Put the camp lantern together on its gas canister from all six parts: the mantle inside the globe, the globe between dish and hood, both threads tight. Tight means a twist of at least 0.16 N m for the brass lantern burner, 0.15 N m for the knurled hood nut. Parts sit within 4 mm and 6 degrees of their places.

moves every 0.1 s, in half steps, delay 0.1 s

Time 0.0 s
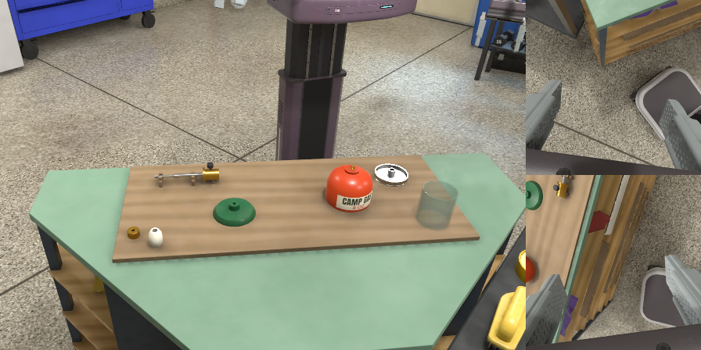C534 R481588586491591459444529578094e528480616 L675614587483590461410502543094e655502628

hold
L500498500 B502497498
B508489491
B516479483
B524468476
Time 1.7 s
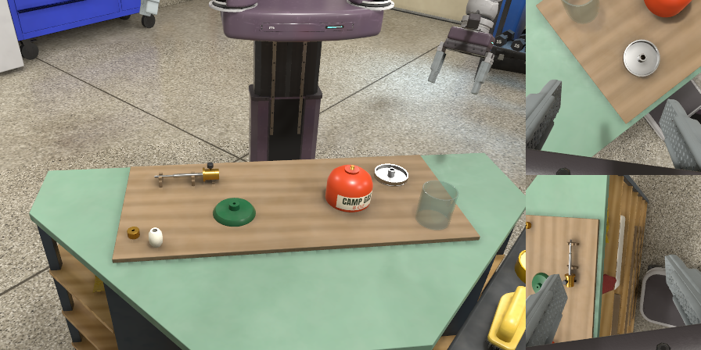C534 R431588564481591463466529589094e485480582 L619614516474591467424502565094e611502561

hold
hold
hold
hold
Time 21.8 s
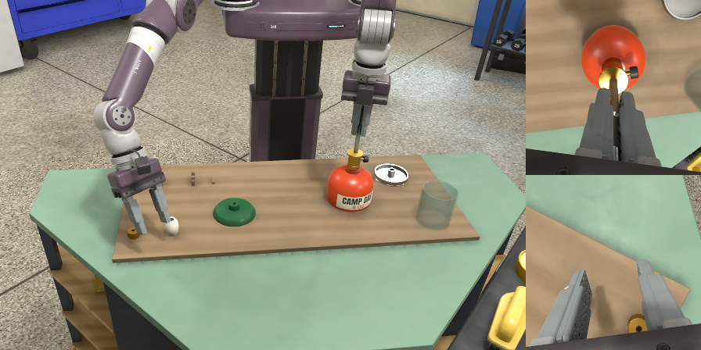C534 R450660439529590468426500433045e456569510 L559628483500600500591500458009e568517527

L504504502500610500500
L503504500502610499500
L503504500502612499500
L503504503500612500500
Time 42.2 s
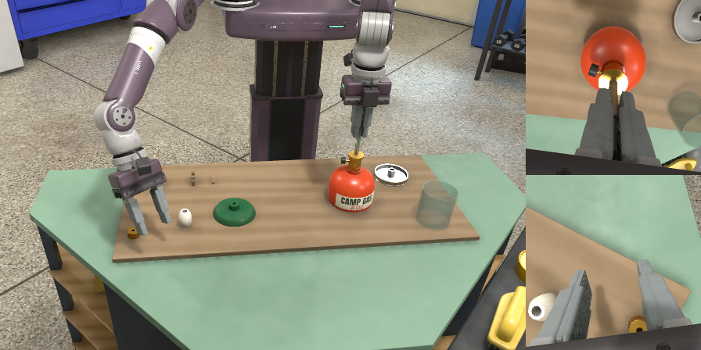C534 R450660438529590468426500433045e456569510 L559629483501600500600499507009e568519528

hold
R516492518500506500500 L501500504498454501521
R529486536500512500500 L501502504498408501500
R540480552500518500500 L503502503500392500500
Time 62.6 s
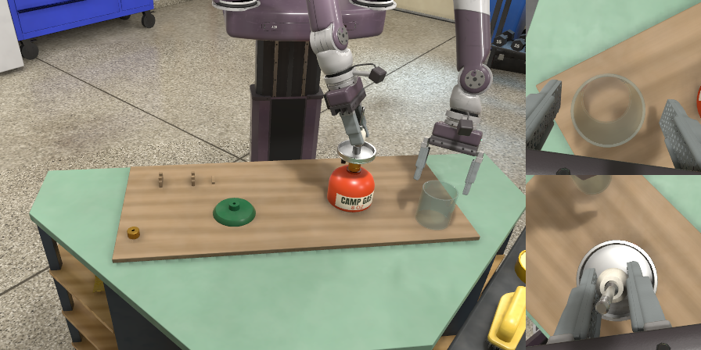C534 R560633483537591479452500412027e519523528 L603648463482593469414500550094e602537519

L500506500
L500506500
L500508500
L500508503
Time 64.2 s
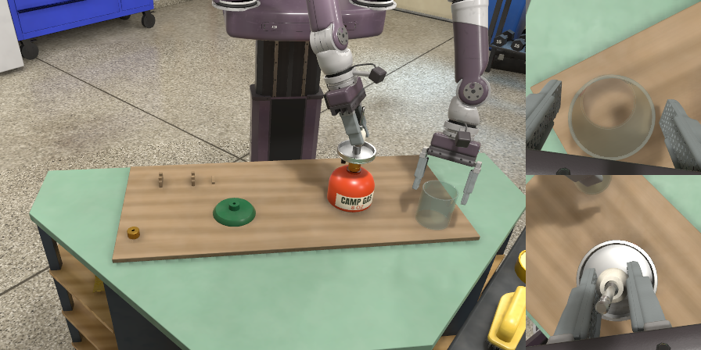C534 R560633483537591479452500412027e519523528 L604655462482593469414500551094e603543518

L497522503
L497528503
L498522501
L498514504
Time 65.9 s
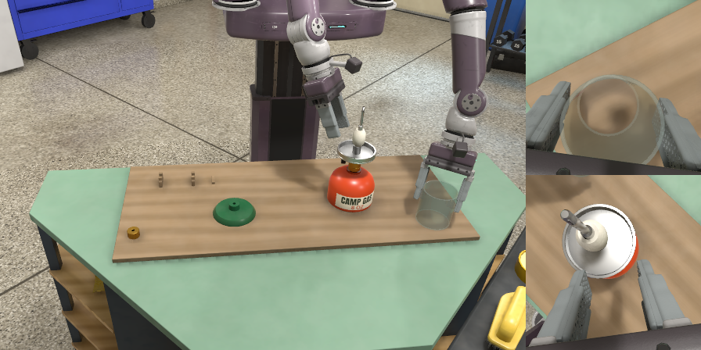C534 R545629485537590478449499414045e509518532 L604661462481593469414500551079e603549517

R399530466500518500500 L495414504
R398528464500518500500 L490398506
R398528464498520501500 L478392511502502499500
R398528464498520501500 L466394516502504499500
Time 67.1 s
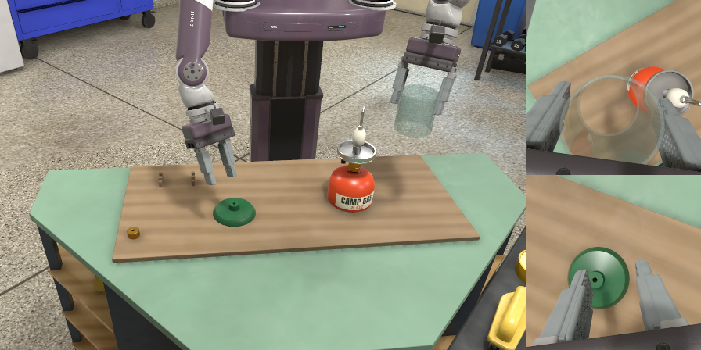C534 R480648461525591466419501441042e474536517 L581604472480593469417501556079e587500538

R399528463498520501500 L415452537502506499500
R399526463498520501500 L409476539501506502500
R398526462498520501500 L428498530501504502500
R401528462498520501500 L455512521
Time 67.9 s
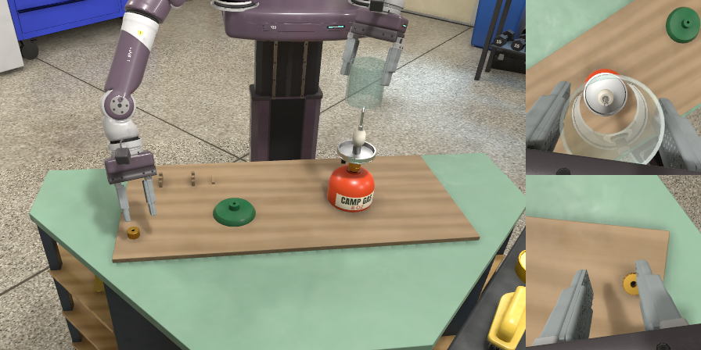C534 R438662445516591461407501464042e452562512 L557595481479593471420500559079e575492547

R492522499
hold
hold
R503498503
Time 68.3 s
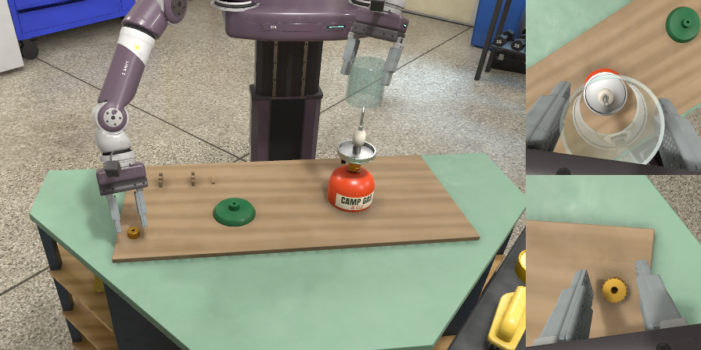C534 R436666445515591461406501465042e451566513 L557595481479593471420500559079e575492547

hold
hold
R504496502 L503500503
L505500503
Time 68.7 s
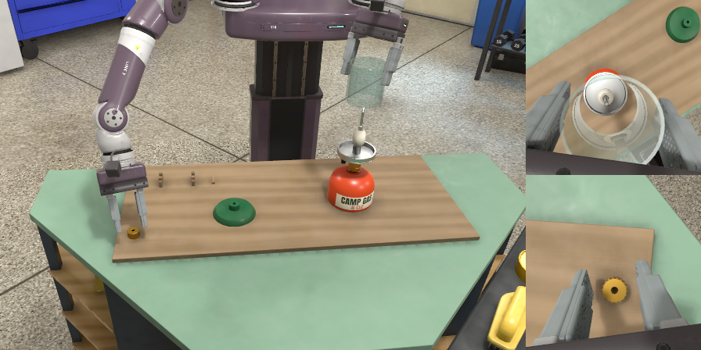C534 R436666445515591460406500465042e451566513 L557595481479593471420500559079e575492547

hold
R503496503
hold
hold
L501520502
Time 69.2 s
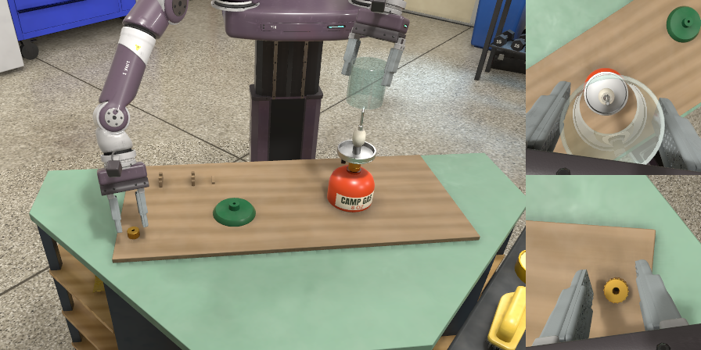C534 R436666445515591460406500465042e451566513 L557596481479593471420500559079e575493547

L501546502
L501564502
L501574502
R503498503 L503578503
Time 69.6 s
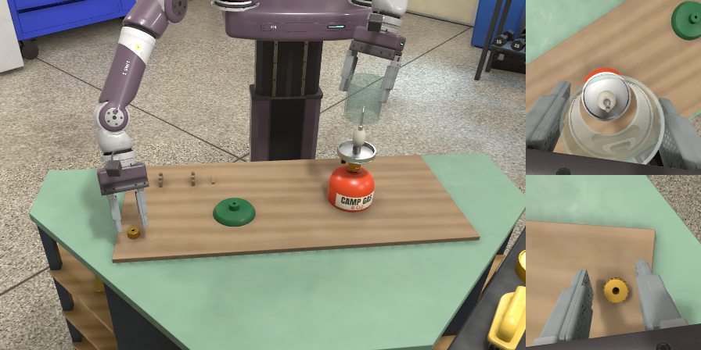C534 R436666445515591460406500465042e451566513 L557607481479593471420500559079e575497542

L502576506
L504562505
L504548505e497538476
L503526503e498522483
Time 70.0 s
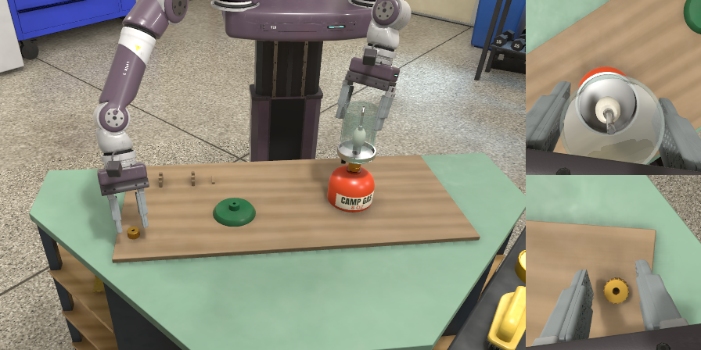C534 R436666445515591460406500465042e451566513 L557622481479593471420500559079e574508534

hold
L501498504
hold
hold
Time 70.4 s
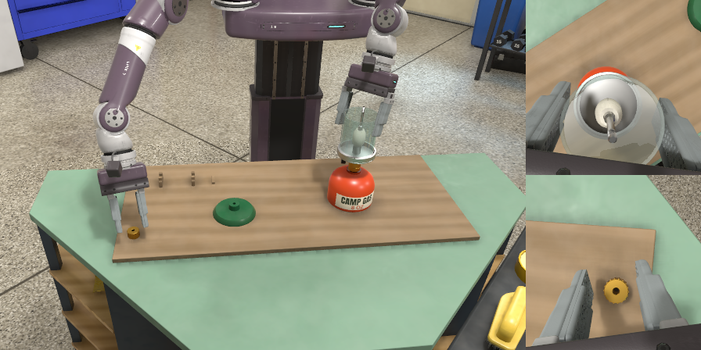C534 R436666445515591460406500465042e451566513 L557624481479593471420500559079e573510532

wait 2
L503500503
L504502505
L504506505
L503506503
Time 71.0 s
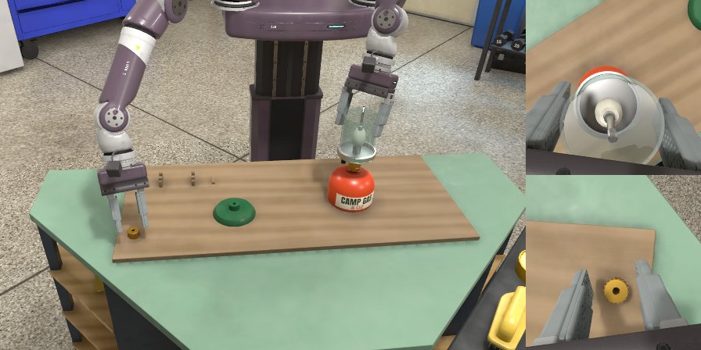C534 R436666445515591460406500465042e451566513 L557625481479593471420500559079e574511532

L503508503
L503508503
L503508503
L501508504
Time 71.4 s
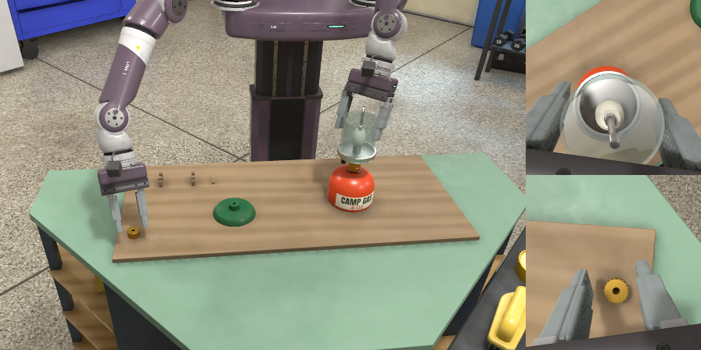C534 R436666445515591460406500465042e451566513 L557627481479593471420500559079e574513531

L501506504
L503498503
hold
hold
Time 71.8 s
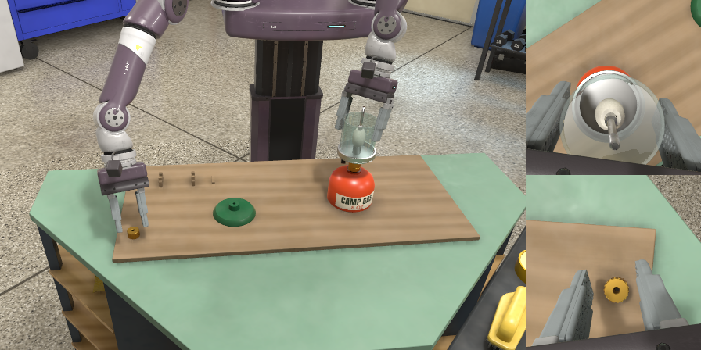C534 R436666445515591460406500465042e451566513 L557628481479593471420500559079e574513531

hold
hold
hold
L501498504500500500515
hold
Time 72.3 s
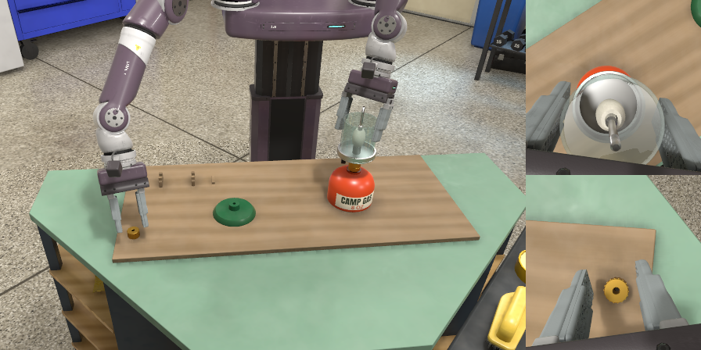C534 R436666445515591460406500465042e451566513 L557628481479593471420500559079e574513531

hold
hold
L505492506
L514472519
L513450521498502501500
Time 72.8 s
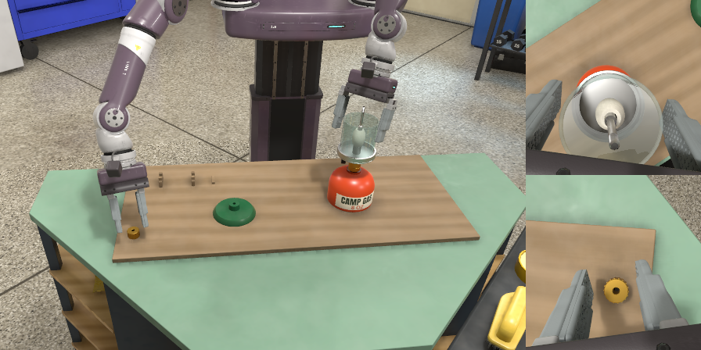C534 R436666445515591460406500465042e451566513 L557627481479593471420500559094e574512532

L489442502498508501500
L459450474498512501460
L434480451501514502460
L418508442501516502460
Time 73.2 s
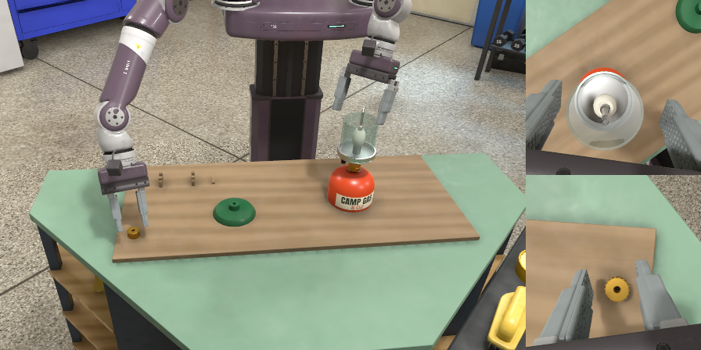C534 R437666445515591460406500465042e451566513 L555616481477593471423501563082e573504535

L410528451498516501500
L407542469497516503500
L409554486495516504500
L410560496495516504500
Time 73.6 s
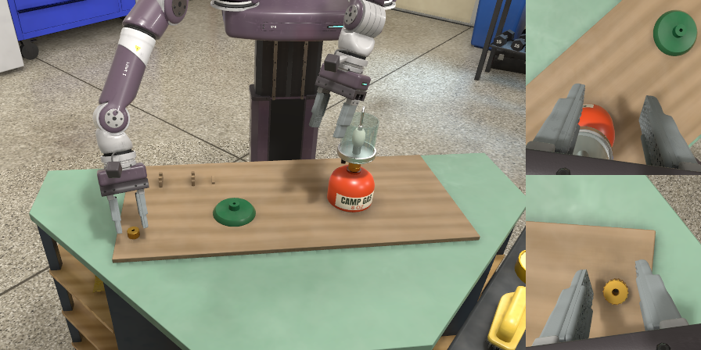C534 R436667444515591460406500465042e451566513 L536622470473593475431500572054e563514528

L409562499497514503500
L411564498497514503500
L410566496497516503500
L411566498498516504500
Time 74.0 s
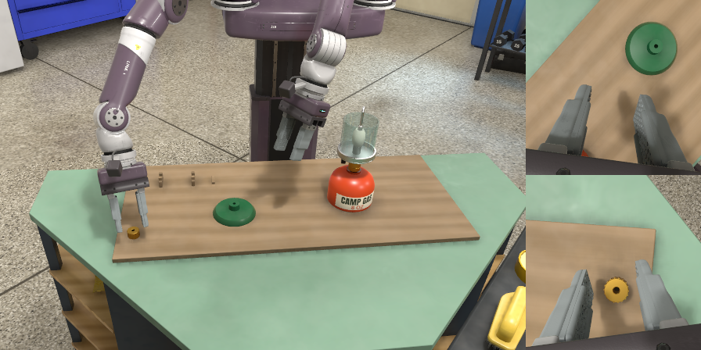C534 R436666445515591460406500465042e452566513 L513638469469592477440500580042e548534523

L409564499497514505500
L413562501495514504500
L423560500497512503500
L439556500498510504500
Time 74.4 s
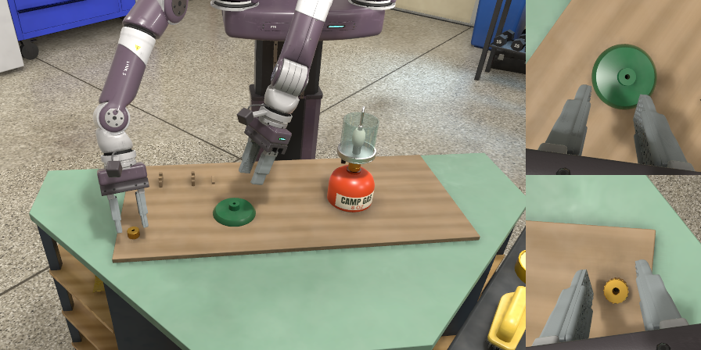C534 R436666445515591460406500465042e452566513 L496650468466592480448500586042e541548523

L464550502
L487540501497502503500
L497522503
hold
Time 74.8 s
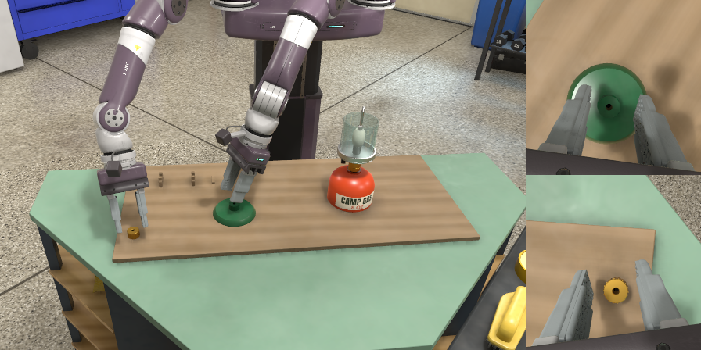C534 R436666445515591460406500465042e452566513 L487662468465592481452500588042e538566525

hold
hold
L503500503
L503504500
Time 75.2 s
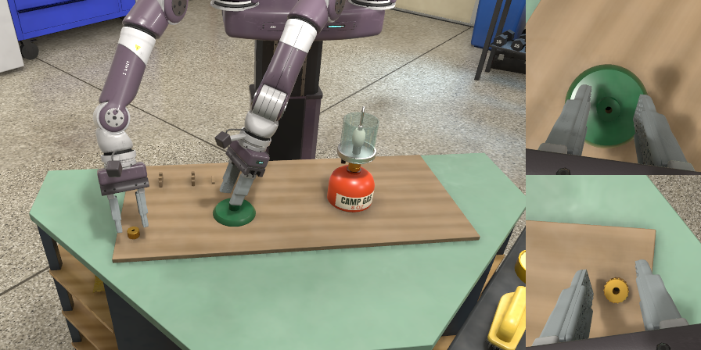C534 R436666445515591460406500465042e452566513 L487662468464591480452500588042e538566525

L504508502
L503508503
L503506503
L503506503
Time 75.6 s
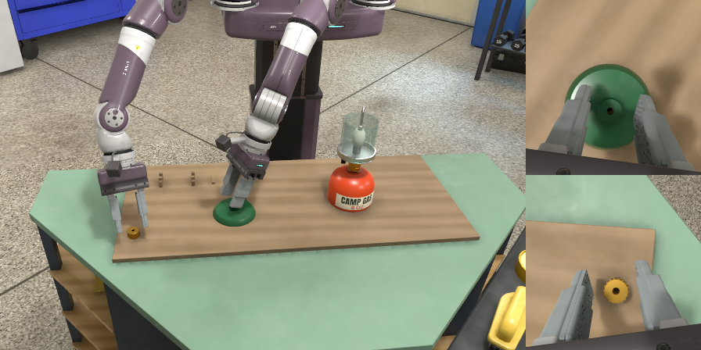C534 R436666445515591460406500465042e452566513 L487664468464591481452500588042e538569525

L503506503
L503508503
L503508503
L503506503
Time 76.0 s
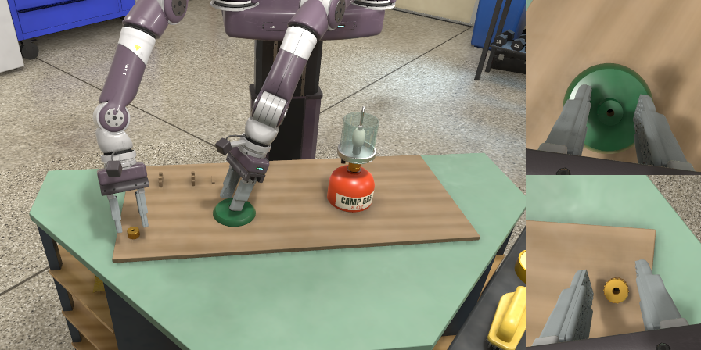C534 R436666445515591460406500465042e452566513 L487666468464591481452500588042e538571526

L501502502
hold
hold
hold
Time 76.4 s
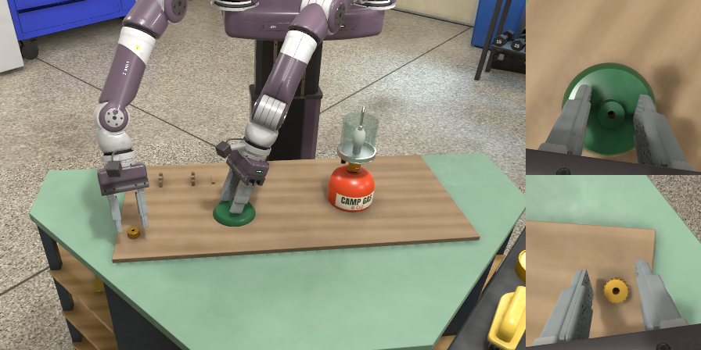C534 R436666445515591460406500465042e452566513 L487668467464591480452500588042e538573526

hold
hold
L504496505
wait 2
L501498504500500500460
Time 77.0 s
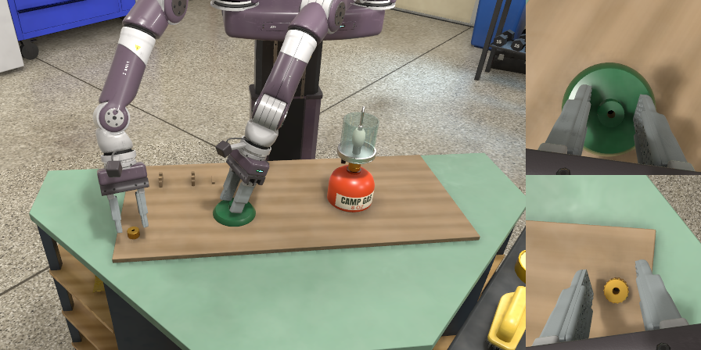C534 R436666445515591460406500465042e452566513 L487668468464591480452500588042e538573526

L501496504500500500460
L503496503500500500463
hold
hold
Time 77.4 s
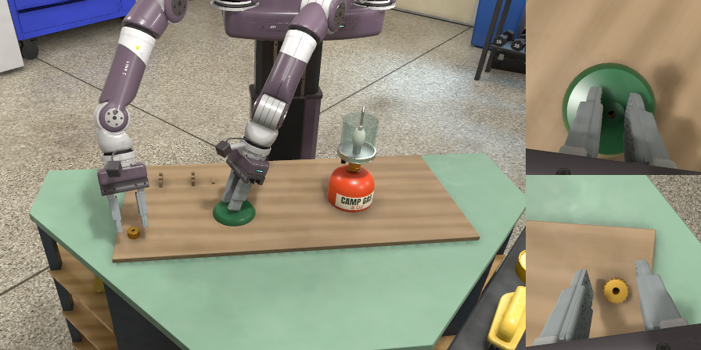C534 R436666445515591460406500465042e452566513 L487668468464591481452500588024e538573526

L504478505
L504454505
L515428508
L531414518
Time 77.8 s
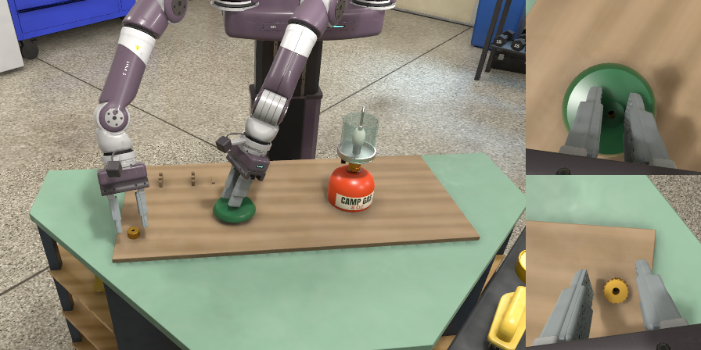C534 R436666445515591460406500465042e452566513 L488662468464591480452500588024e538561525

L545408524500498500500
L559414531502496499500
L566420533503496500500
L567420532503496500500
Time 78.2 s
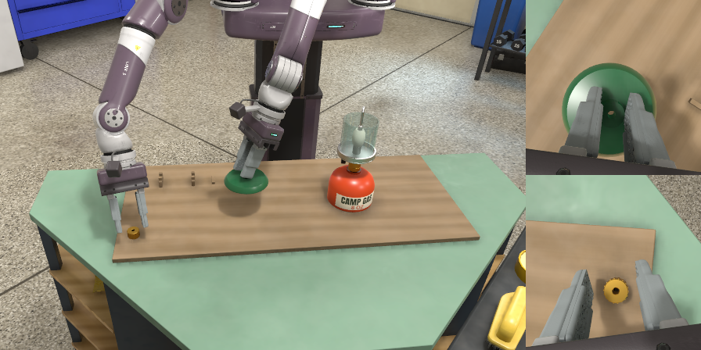C534 R436666445515591460406500465042e452566513 L496645472464591479451501587024e541542525

L567422532502496499500
L566422533502496499500
L564422534502496499500
L566422533502496499500
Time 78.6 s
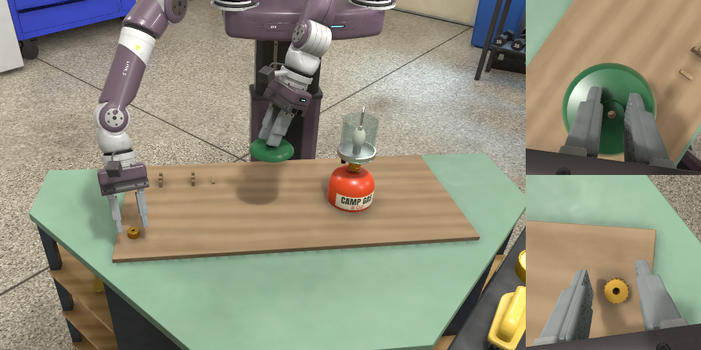C534 R436666445515591460406500465042e451566513 L510628478464591478448500585024e550521529

L566424533502496499500
L566424533502496499500
L570428535502496499500
L577436537502494499500
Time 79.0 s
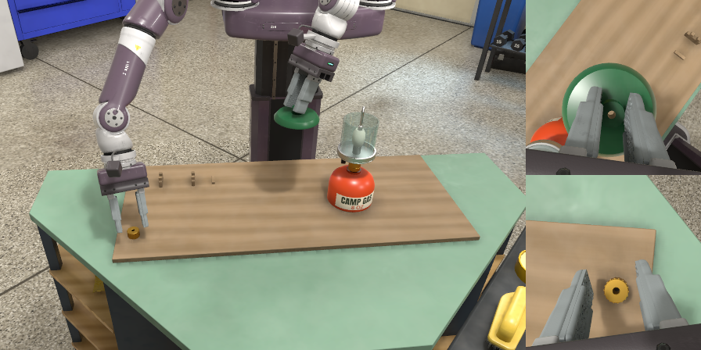C534 R436666445515591460406500465042e451566513 L523612484466591477445501584024e559505538

L585452540503494500500
L591468543503496500500
L592484545502496499500
L592494545502496499500
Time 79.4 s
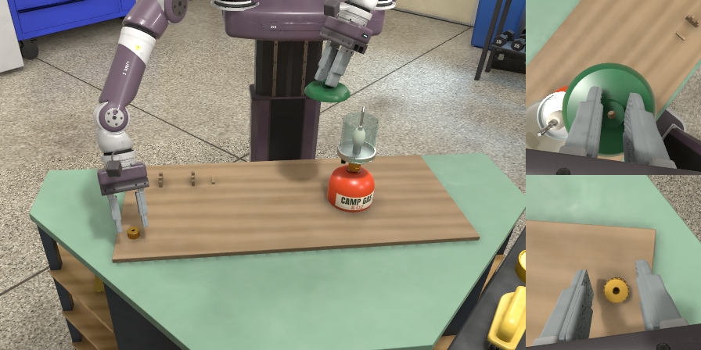C534 R436666445515591460406500465042e451566513 L541601492466591476442500581024e570494548

L575506538502496499500
L551516525e524502497
L527514513e511504491
Le505504493
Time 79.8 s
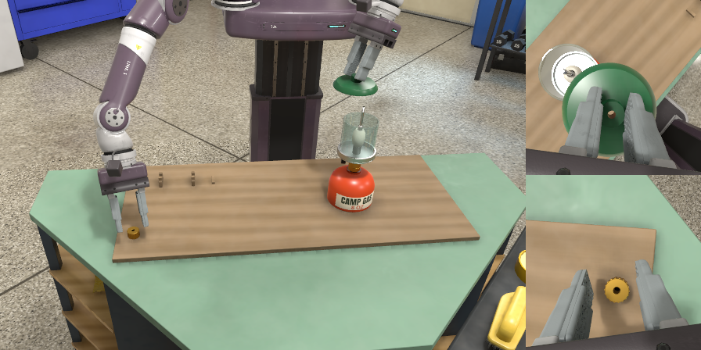C534 R437666445515591460406500465042e451566513 L556602499467591475440500580024e578492552

hold
hold
L503500476
L504500446
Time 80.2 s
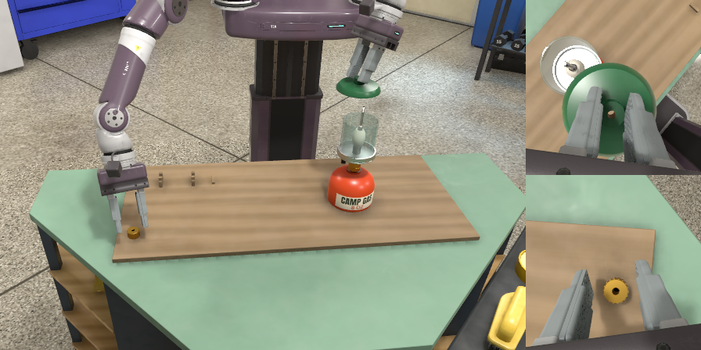C534 R436666445515591460406500465042e451566513 L557603499468591476440500580024e578493550

L505502427
L503502424
L502510448
L503516479
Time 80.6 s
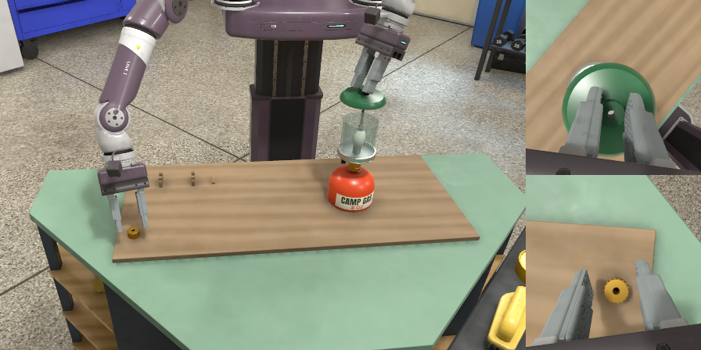C534 R437666445515591460406500465042e452566513 L557604485467592477440499580024e579497542

L503510497
L503502503
hold
hold
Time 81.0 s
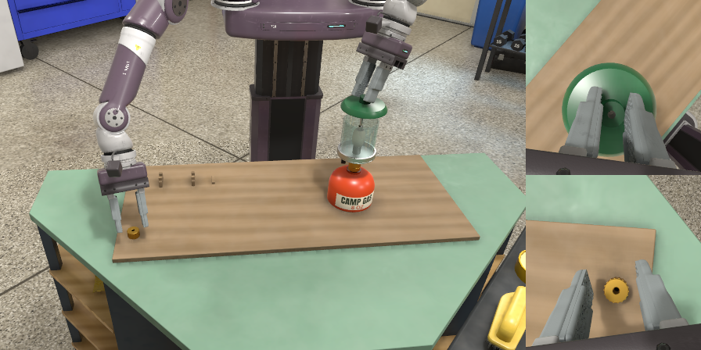C534 R436666445515591460406500465042e451566513 L558606482468591476440500580024e579499539

hold
hold
hold
L500500503
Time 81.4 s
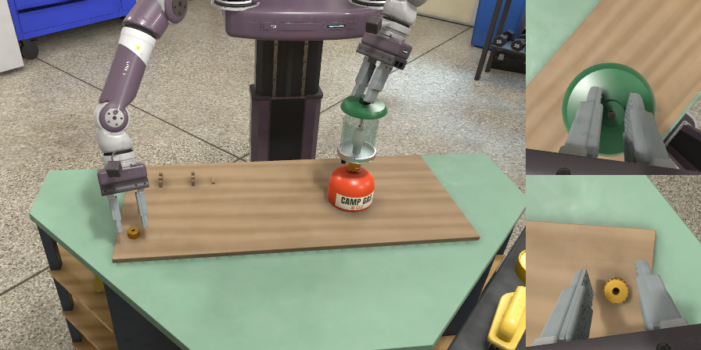C534 R436666445515591460406500465042e451566513 L557606482467591476440500580024e579499539

hold
hold
hold
L503500503
L504504505
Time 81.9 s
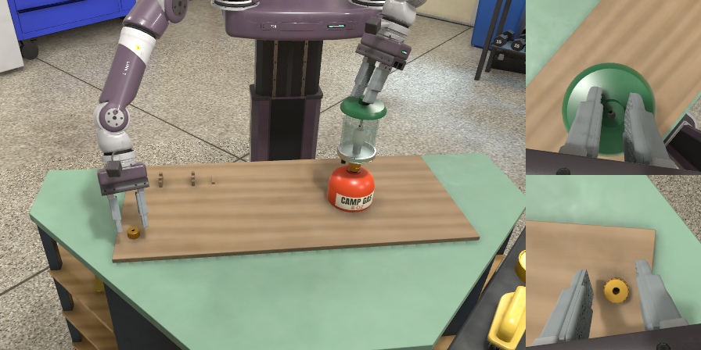C534 R436666445515591460406500465042e451566513 L557607482467591476440500580024e578500539

L504508505
L503508503
L501508502
L501508502
